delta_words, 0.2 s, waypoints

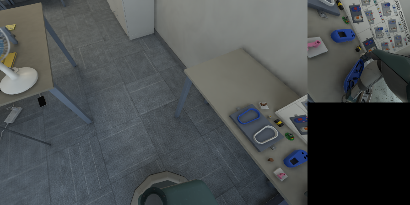R 652 643 -63, 18 96 -22, 80 -1 60, 96, tips 16 -20 119, 21 110 121, 4 111 122. Base. Head 77 60. Camera 675, 0 87 50, 100 0 0

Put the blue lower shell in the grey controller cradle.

R left 10 up 26 away 6 tipaway 3 cw 5 tipleft 5t500506502i499496502m501497501
